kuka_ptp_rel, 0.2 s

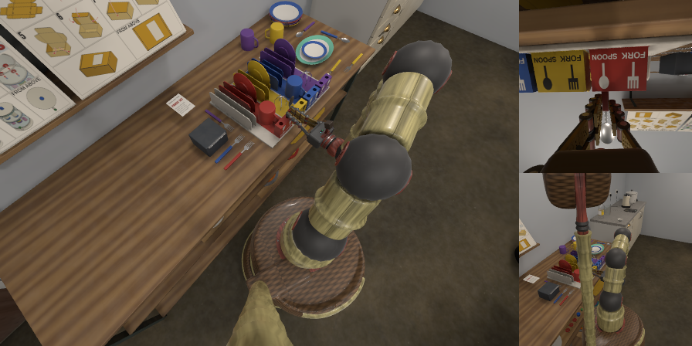R joints 56 25 48 107 105 89 0, 499 -217 113, 95 33 -1, -33 95 -1, 13. Torso joints 130. Base. Camera 29 160 839, 36 -17 -92, -44 -90 0

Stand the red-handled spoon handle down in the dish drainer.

PTP_REL {A1 0.00, A2 0.95, A3 0.40, A4 -0.72, A5 0.01, A6 0.16, A7 -0.63}
GRIP(0.3)
